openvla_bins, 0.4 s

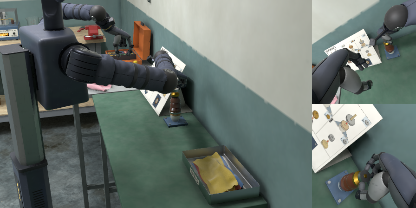R 96 -59 1950, 3 92 38, 73 -28 62, 19, tips 18 24 106, 18 71 109, 6 45 69, -10 42 62, -21 41 56. L -152 -236 1877, 4 94 33, -86 21 -47, 33, tips 16 -22 125, 24 -71 126, 6 -71 126, -10 -40 66, -22 -39 59. Base. Camera 843, -2 -93 -37

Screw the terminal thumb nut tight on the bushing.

128 128 128 128 128 128 35 116 133 128 140 123 128 128 128 128 128 128 128 128 128 128 128 128 128 128 128 128 89 128 128 128 128 128 128 128 128 128 128 128 128 128 128 128 128 128 128
